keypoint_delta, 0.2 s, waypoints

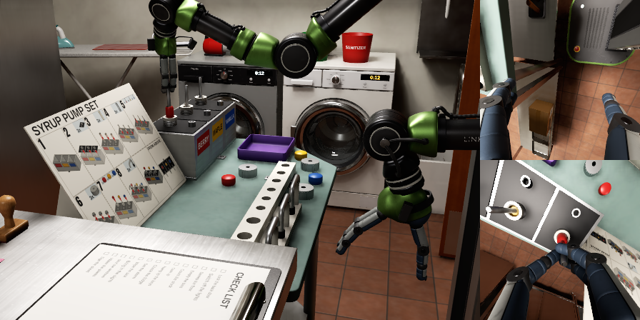R -202 299 1403, 0 100 0, 32 0 -95, 0, tips 0 -7 145, 12 2 146, -12 5 146. L 254 494 820, -24 97 6, 93 25 -26, 126, tips 0 75 145, 12 -74 147, -12 -74 147. Base. Camera 1340, 0 34 94, 100 1 0

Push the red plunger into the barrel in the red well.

R501531502499501503502501495t500502499i500498499m500498499 L500500500i500500500m500500500 B500500500
